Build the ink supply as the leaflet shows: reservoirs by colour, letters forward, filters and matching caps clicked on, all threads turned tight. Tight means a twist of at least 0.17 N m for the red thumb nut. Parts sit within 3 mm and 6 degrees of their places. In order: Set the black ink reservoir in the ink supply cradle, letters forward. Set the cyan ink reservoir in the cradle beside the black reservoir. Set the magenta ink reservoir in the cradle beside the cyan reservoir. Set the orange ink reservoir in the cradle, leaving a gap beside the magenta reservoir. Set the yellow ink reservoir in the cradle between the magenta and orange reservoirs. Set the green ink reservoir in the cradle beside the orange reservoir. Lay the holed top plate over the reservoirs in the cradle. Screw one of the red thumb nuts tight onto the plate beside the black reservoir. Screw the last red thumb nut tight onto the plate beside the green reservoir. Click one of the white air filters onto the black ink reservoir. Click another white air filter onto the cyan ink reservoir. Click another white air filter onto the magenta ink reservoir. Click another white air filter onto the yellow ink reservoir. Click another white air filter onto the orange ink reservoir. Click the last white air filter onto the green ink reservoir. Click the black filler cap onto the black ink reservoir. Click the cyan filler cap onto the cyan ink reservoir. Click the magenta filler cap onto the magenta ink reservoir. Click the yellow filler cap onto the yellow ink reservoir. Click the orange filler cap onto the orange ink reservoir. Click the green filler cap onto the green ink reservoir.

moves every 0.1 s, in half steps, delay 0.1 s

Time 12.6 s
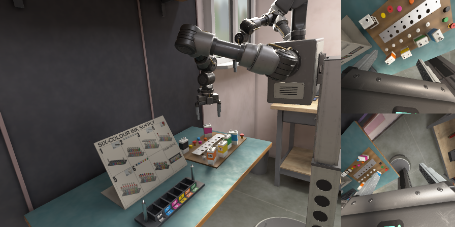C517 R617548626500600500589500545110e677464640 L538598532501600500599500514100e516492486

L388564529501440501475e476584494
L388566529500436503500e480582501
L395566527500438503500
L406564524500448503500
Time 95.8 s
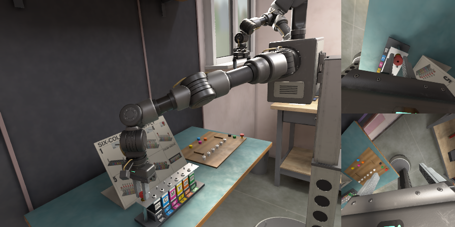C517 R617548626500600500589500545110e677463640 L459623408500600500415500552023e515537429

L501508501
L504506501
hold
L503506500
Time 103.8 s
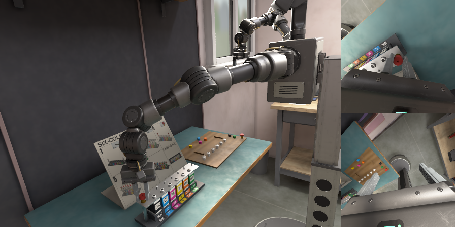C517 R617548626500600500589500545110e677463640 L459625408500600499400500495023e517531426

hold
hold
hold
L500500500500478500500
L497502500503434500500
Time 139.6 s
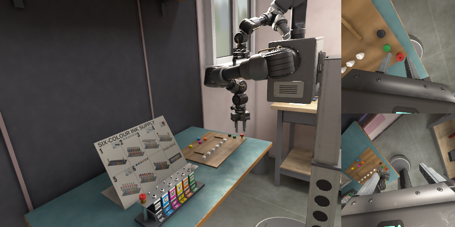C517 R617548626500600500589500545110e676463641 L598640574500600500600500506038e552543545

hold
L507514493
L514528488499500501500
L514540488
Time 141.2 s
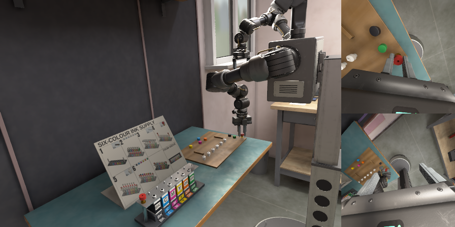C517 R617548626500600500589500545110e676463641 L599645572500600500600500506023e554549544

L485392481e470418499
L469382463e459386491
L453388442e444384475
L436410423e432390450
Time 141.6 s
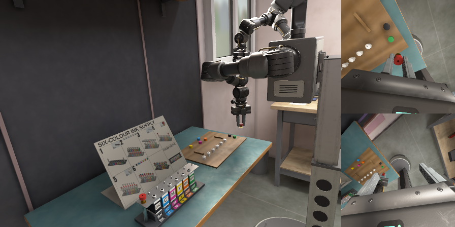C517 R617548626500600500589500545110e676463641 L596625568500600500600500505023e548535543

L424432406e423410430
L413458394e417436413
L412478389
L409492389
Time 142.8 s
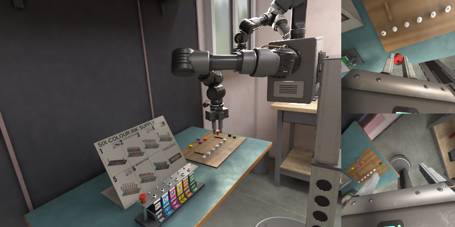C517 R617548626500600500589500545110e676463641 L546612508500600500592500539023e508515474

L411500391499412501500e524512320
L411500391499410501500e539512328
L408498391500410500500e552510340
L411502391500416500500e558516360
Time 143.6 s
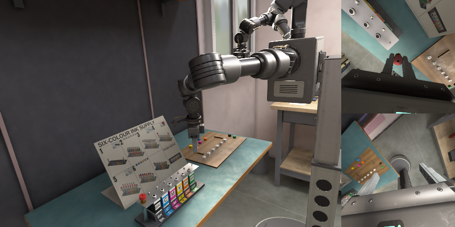C517 R617548626500600500589500545110e676463641 L512614468501600500510500599023e522520415

L474526470499482501500
L488518489499492501500
hold
L499500501
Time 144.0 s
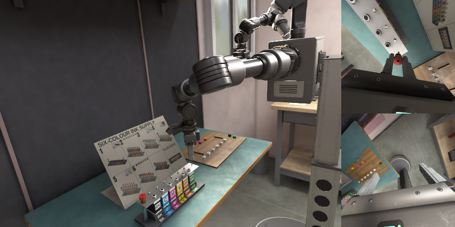C517 R617548626500600500589500545110e676463641 L507618462500600499498501600023e525522411

hold
hold
L504510501
L507522504503500500500
L506528503
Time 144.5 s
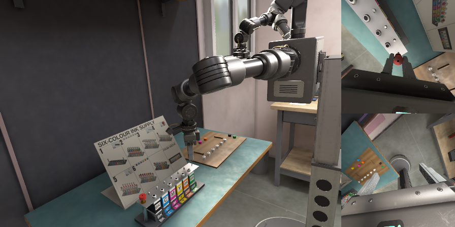C517 R617548626500600500589500545110e676463641 L507618462500600499499501600023e525523411

L501524501
L500520500
L500518500
L501512499
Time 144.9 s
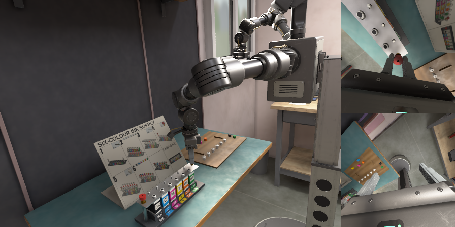C517 R617548626500600500589500545110e676463641 L508623462500600501498499600023e524524412

hold
hold
L503502500500548500500
L503502500500596500500
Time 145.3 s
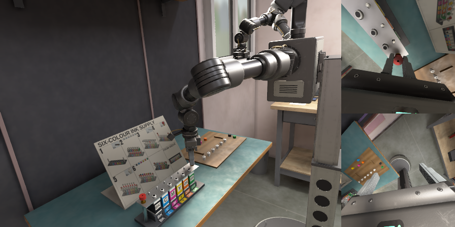C517 R617548626500600500589500545110e676463641 L508624462500600500499500600023e524524412

L503502500500630500500
L503502500500634500500
L503502500499632501500
L503502500500632500500
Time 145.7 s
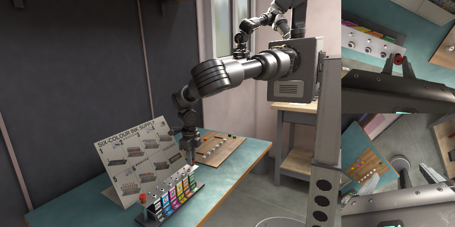C517 R617548626500600500589500545110e676463641 L508624462500600500565500576023e524525412

L503502500500634500500
L501502499500634500500
L501502499500634500500
L501502499500634500500
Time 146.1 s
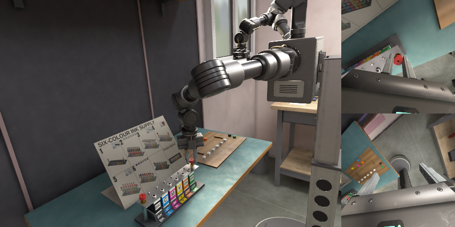C517 R617548626500600500589500545110e676463641 L508624462500600500600500499023e524525412

L500502500499632501500
L500502500500632500500
L500502500500632500500e497494500
L500502500501634501500
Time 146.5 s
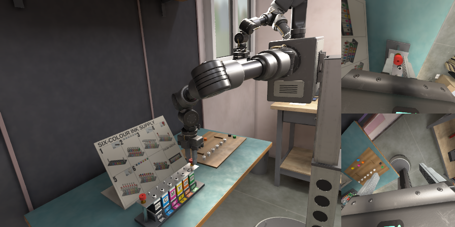C517 R617548626500600500589500545110e676463641 L508624462500600500564500423023e524526412

L500502500500634500500
L500502500500634500500
L500502500501632501500
L500502500500634500500
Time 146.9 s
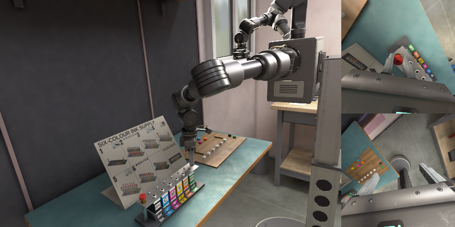C517 R617548626500600500589500545110e676463641 L508624462500600500481500402023e524525412

L500502500500632500500
L501502501500632500500
L501502501500632500500
L501502501500634500500
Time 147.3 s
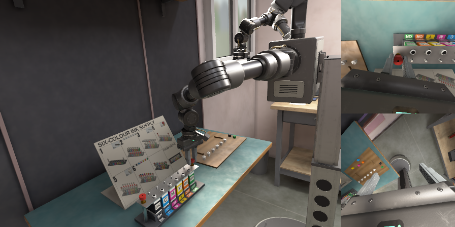C517 R617548626500600500589500545110e676463641 L508625462500600500413500451023e524526412

L501502501500634500500e497494500
L501502501500634500500
L501502501500634500500
L501502501500626500500
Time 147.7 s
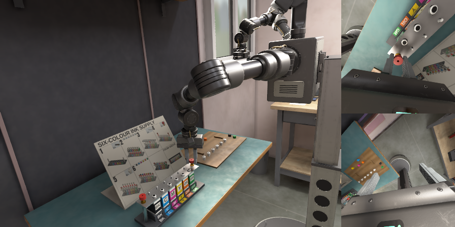C517 R617548626500600500589500545110e676463641 L508625462500600500407500536023e524525412

L501502501500586500500
hold
hold
L501502501500502500500
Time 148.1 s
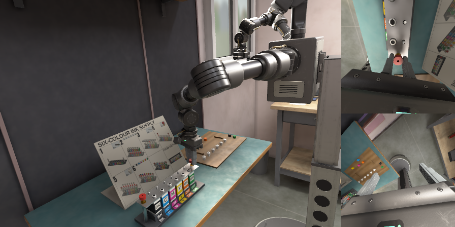C517 R617548626500600500589500545110e676463641 L508625462500600500443500582023e524525412

hold
hold
hold
L500500500
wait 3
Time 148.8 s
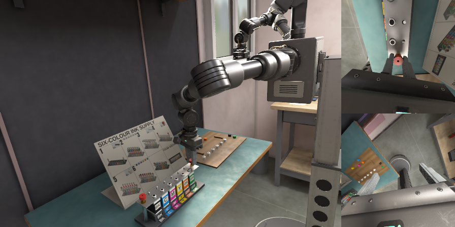C517 R617548626500600500589500545110e676463641 L508625462500600500444500583023e524525412

L500500500500500500511
hold
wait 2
L500500500500482500500
L501500501500436500500
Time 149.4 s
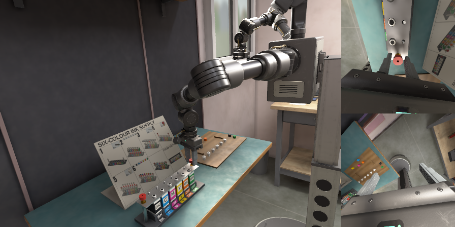C517 R617548626500600500589500545110e676463641 L508625462500600500444500583034e524525412

L501500501500394500500
L503500500500372500500
L501500499500370500500
L500500500501368501500e500498497
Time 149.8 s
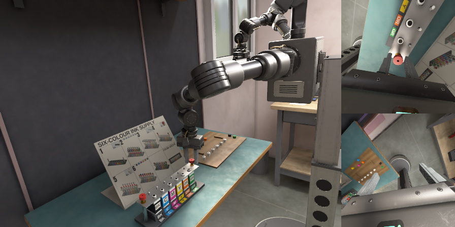C517 R617548626500600500589500545110e676463641 L508625462500600500408500539034e524526412

L500500500501368501500
L500500503500368500500
L500500500500368500500
L500500500500368500500
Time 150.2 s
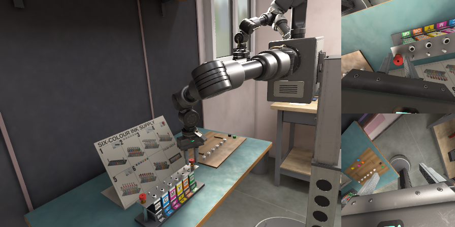C517 R617548626500600500589500545110e676463641 L508625462500600500411500454034e525526412

L500498500500368500500
L500500500500368500500e497500503
L500500500500368500500
L500500500500368500500
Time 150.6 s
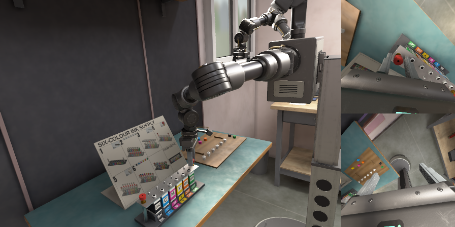C517 R617548626500600500589500545110e676463641 L508625462500600500479500402034e525527412

L501500501500366500500
L500500500500368500500e499496499
L500500500500368500500
L500498500500368500500
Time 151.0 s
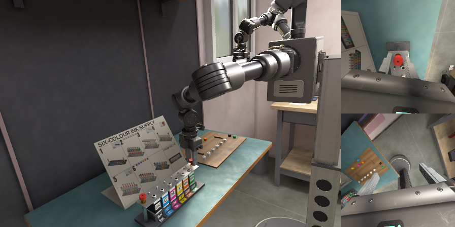C517 R617548626500600500589500545110e676463641 L508625462500600500561500421034e525527412

L501498501500368500500
L500500500500368500500
L500500500500370500500
L500500500500368500500e500498497
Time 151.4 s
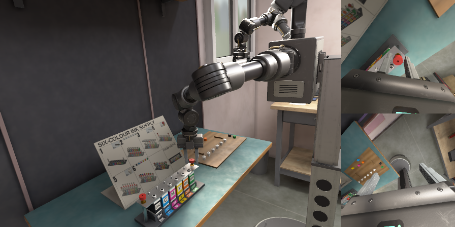C517 R617548626500600500589500545110e676463641 L508625463500600500600500496034e525528412

L500500500500368500500
L500500500500368500500
L501500499500370500500
L500498500501368501500
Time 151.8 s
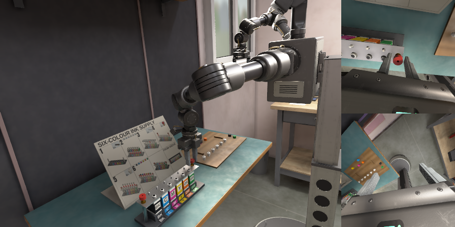C517 R617548626500600500589500545110e676463641 L508625462500600500575500567034e525528412

L500498500501388501480e500498500
L500500500500430500500
hold
hold
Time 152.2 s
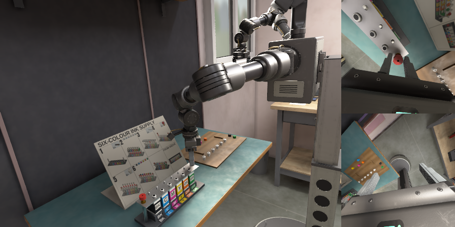C517 R617548626500600500589500545110e676463641 L508624462500600500501500600024e525528411

hold
hold
L501500501500518500500
L501502501500562500500
L501502501500606500500
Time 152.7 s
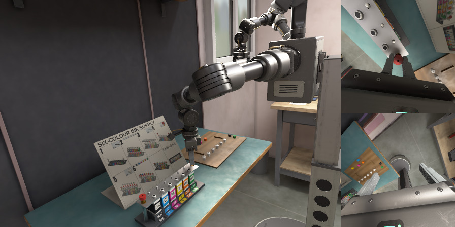C517 R617548626500600500589500545110e676463641 L508624462500600500502500600023e525528411

L501502501500628500500
L501502501500632500500
L501502501500634500500e497496503
L501502501500634500500
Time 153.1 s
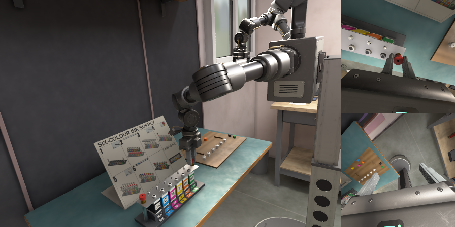C517 R617548626500600500589500545110e676463641 L508624462499600500570500571023e525528411

L501502501500632500500
L501502501500632500500
L501502501500632500500e497496503
L501502501500634500500
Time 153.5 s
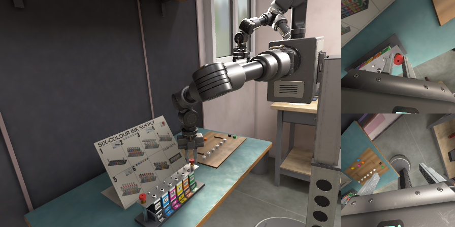C517 R617548626500600500589500545110e676463641 L508625462500600500600500503023e525528411

L501502501500634500500
L501502501500634500500
L501502501500634500500
L501502501500632500500e496496504
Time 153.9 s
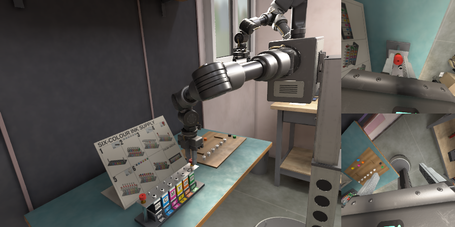C517 R617548626500600500589500545110e676463641 L508625462500600500558500418023e525527411

L501502501499634501500
L501502501499634501500
L501502501500634500500
L501502501500634500500
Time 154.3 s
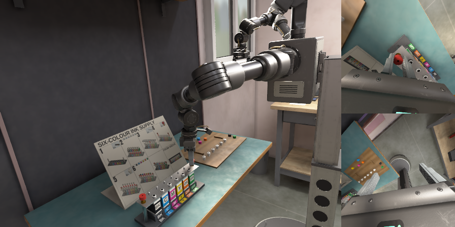C517 R617548626500600500589500545110e676463641 L508625462500600500485500401023e525527412

L501502501500632500500e497496503
L501502501500634500500
L501502501500634500500
L501502501500632500500
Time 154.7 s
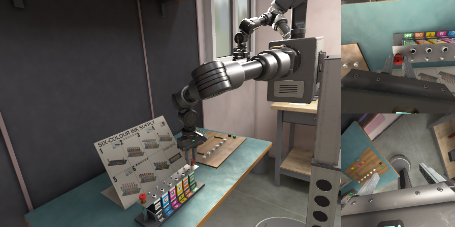C517 R617548626500600500589500545110e676463641 L508625462500600500409500458023e524526412

L501502501500632500500e499494499
L501502501500634500500
L501502501500634500500
L501502501500614500500
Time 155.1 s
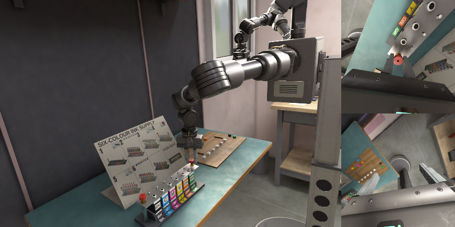C517 R617548626500600500589500545110e676463641 L508625462500600500410500543023e524526412

L501502501500570500500
L501502501500528500500
hold
hold
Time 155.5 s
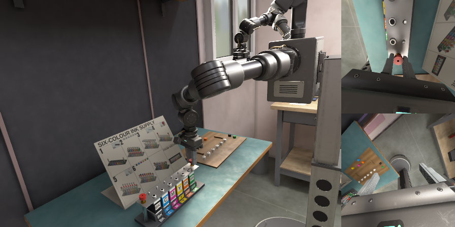C517 R617548626500600500589500545110e676463641 L508625462500600500443500582023e524526412

L500500500
hold
hold
hold
L500500500500500500511
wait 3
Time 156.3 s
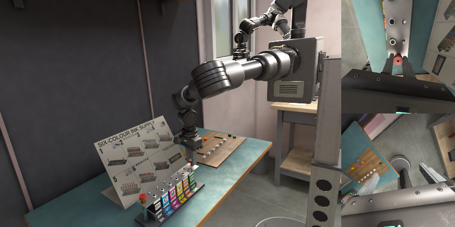C517 R617548626500600500589500545110e676463641 L508625462500600500443500582023e524526412

hold
L500500500500470500500
L501500501500424500500
L501502501500386500500
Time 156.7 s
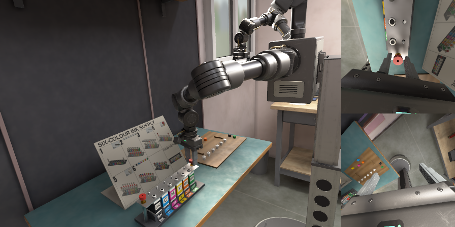C517 R617548626500600500589500545110e676463641 L508625462500600500442500582034e524526412

L503502500500370500500
L500500500500366500500
L500500500500366500500e500498497
L500498500500368500500
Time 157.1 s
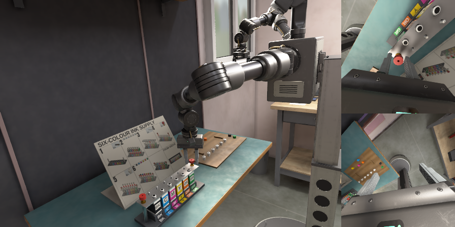C517 R617548626500600500589500545110e676463641 L508625462500600500401500512034e525527412

L500500500500368500500
L500500500500370500500
L500500500500368500500
L501500499500368500500e499500501
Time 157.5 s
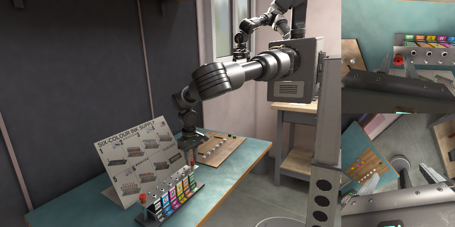C517 R617548626500600500589500545110e676463641 L508625463500600500427500431034e525527412

L500498500500366500500
L500498500500368500500
L500500500500368500500
L500500500500368500500
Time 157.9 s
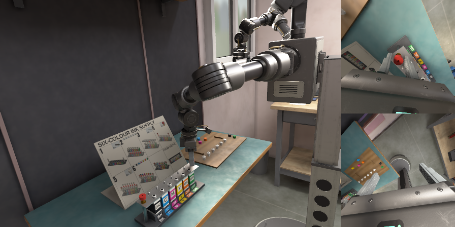C517 R617548626500600500589500545110e676463641 L508625462500600500506500400034e525527411

L500500500500366500500e497498503
L500500500500368500500
L500500500500370500500
L501500499500368500500
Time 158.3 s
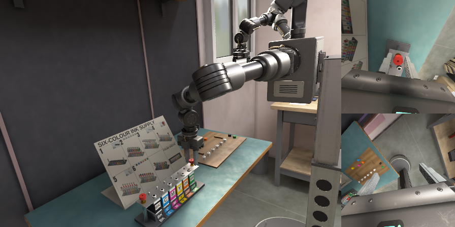C517 R617548626500600500589500545110e676463641 L508625463500600500581501441034e525528411

L500498500500368500500
L501498501500368500500
L501500501501368499500e497498503
L500500500501368499500
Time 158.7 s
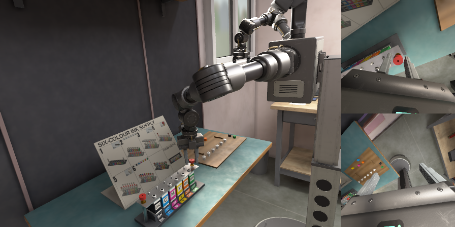C517 R617548626500600500589500545110e676463641 L508625462499600500599501513034e525529411

L500500500500368500500
L500500500500366500500
L500500500500368500480
L500500500500398500500
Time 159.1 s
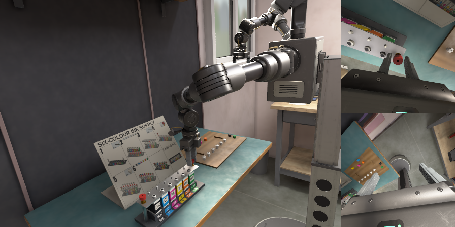C517 R617548626500600500589500545110e676463641 L508625462500600500553500585034e525529411

L501500499500446500500
L501500501
hold
L501500501500532500500
